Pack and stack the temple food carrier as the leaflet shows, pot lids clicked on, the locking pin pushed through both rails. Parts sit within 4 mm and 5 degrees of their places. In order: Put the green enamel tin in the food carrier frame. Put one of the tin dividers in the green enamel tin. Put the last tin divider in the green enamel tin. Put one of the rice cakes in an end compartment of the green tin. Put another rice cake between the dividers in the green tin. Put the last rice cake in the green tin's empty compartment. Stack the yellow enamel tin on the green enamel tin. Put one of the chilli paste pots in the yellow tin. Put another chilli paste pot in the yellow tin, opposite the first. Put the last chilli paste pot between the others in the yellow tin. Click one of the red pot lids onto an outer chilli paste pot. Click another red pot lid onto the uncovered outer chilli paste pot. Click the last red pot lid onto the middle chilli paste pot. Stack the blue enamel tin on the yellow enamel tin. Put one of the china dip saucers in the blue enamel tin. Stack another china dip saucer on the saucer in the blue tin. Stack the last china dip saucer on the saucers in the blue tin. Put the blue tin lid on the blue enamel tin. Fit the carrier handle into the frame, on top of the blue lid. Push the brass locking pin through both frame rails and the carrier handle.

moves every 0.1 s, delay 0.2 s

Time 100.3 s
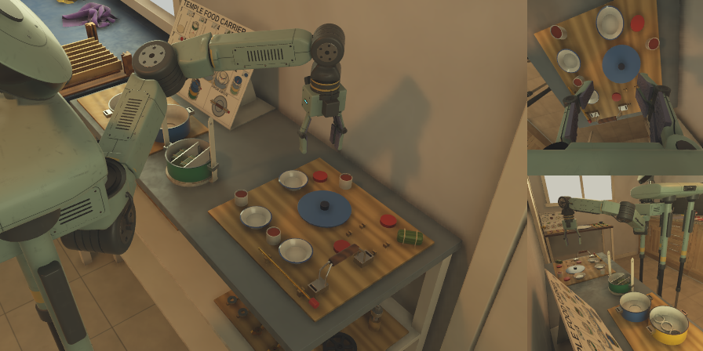C539 R538686509500600500595501531069e452641514

R549499477501508499500
R548504478500508499500
R547510479500507499500
R547517479501507499500
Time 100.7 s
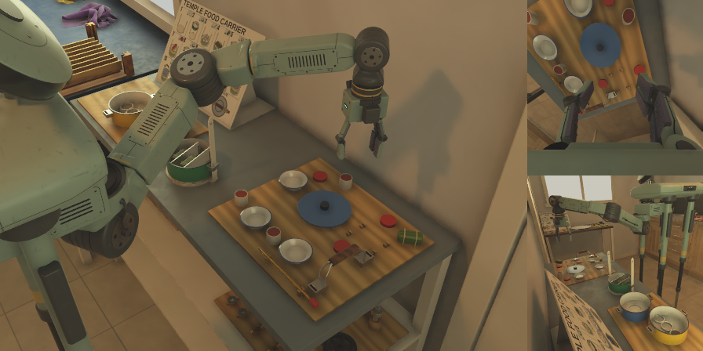C539 R559684499500600500598500520070e473643503

R543526480501506499500
R537534483500505499503
R529541487500504499500
R523547491501504499500
